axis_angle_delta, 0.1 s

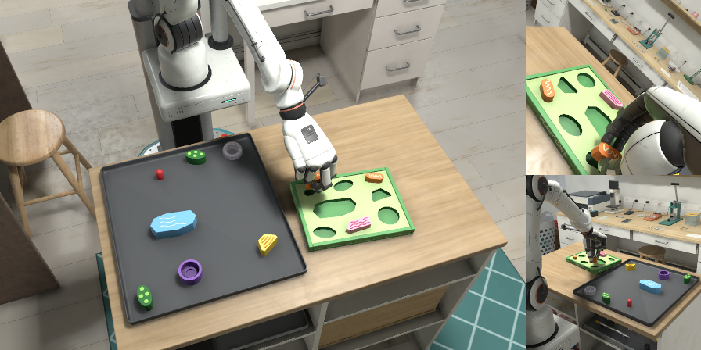R 612 209 940, 1 0 -100, 97 23 1, 16, tips 22 47 177, 34 84 178, 9 85 178, -15 61 80, -31 60 73. Base. Camera 1370 -208 2040, -58 21 -79, 33 94 0

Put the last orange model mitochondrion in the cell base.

position: 0.0 -0.1 -1.0; rotation: -0.12 0.40 0.91 1.1; gripper: 0.1; thumb: 0.1 1.1 -0.3; index: -0.1 -0.5 -0.2; middle: 0.0 -0.5 -0.2; ring: 0.0 0.0 -0.1; little: 0.1 0.0 0.0
base: 0.0 0.0 0.0
